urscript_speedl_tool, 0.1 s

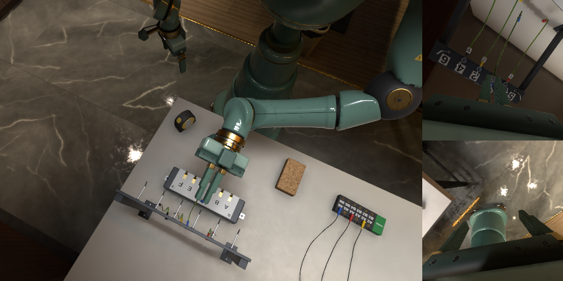R -109 728 594, 0 100 0, -53 0 85, 110. L 0 558 78, -43 21 -88, 87 33 -35, 9. Base. Camera 802, 3 93 35, 100 -3 0

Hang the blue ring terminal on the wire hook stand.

speedl(in_tool([0.000, 0.000, 0.000, 0.00, 0.00, 0.00]), a=5) # right
rq_move(0) # right
speedl(in_tool([0.004, 0.007, 0.004, 0.00, 0.00, 0.00]), a=5) # left
rq_move(254) # left
set_base([0.000, 0.000, 0.00])
